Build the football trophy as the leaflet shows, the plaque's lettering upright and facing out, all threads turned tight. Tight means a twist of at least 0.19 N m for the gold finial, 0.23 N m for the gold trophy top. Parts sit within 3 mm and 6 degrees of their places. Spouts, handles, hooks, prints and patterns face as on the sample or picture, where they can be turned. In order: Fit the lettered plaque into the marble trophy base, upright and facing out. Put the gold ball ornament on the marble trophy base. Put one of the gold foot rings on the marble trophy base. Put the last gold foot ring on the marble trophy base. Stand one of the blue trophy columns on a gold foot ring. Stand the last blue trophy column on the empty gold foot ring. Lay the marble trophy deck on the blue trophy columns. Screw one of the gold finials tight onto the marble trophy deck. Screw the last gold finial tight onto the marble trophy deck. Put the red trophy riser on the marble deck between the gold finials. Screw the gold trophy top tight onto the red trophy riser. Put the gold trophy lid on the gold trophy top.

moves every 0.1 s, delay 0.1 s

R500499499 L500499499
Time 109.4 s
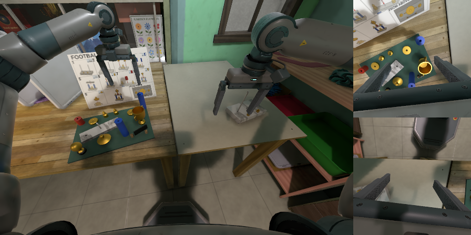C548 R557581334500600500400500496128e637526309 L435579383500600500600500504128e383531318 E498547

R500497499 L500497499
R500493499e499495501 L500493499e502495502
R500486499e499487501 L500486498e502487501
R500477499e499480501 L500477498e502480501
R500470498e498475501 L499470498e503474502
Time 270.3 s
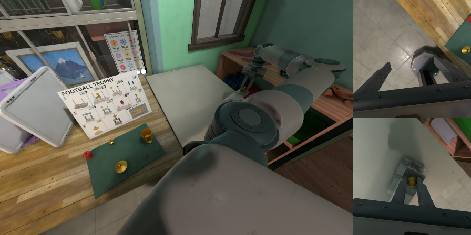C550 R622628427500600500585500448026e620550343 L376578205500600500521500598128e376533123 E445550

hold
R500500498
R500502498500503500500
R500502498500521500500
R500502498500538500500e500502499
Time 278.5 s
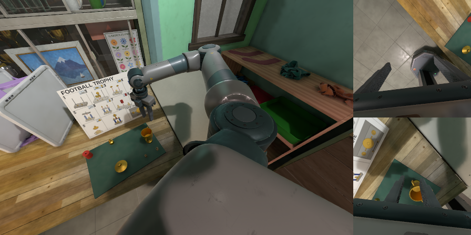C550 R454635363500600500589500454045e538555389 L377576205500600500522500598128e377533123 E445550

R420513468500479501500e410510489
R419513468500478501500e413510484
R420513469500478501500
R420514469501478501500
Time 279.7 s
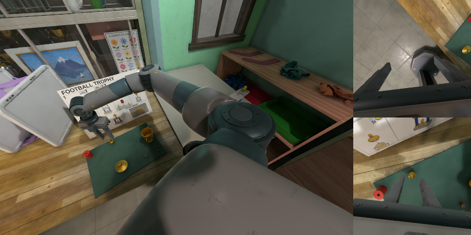C550 R396655341501600500600499506045e475569369 L377577205500600500521500598128e378533123 E445550

hold
hold
hold
hold
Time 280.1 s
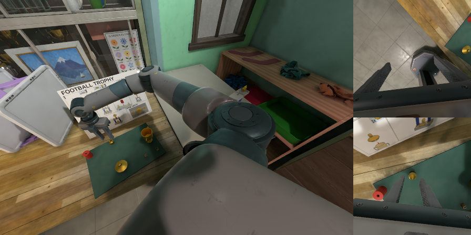C550 R396656341500600500600500506045e474569369 L377576205500600500522500598128e377533123 E445550

hold
R503500501
hold
R503500501
hold
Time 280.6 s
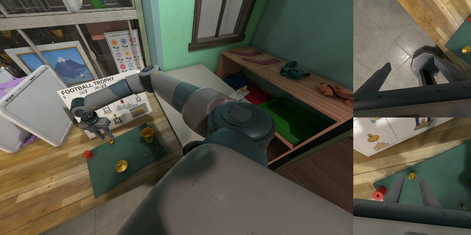C550 R396656341500600500600500506045e475570369 L377576205500600500521500598128e377533123 E445550

hold
hold
R502507500
R502517500
R502527500
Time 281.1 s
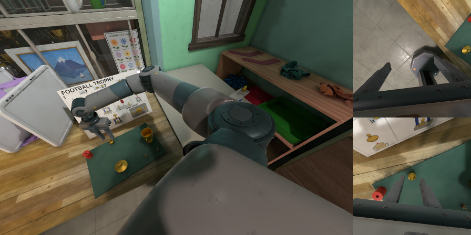C550 R396657341500600500600500506045e475570369 L377576205500600500522500598128e377533123 E445550

R501532500
R501529500
R501523500
R501514500e497505496
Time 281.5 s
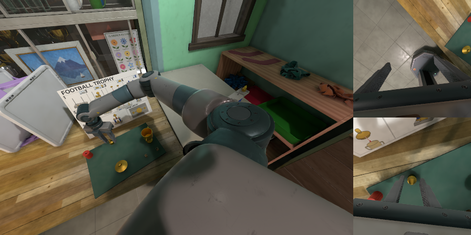C550 R396665341501600500600499506045e474575367 L377576205500600500522500598128e377533123 E445550

hold
hold
R501500500500500501460
R501499500500500500460
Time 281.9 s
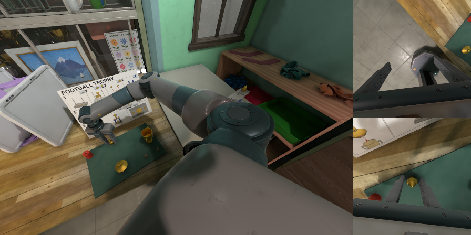C550 R396669341500600500600500506045e474576367 L377576205500600500522500598128e377533123 E445550

R502499501500500500464
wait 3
R501499500
hold
hold
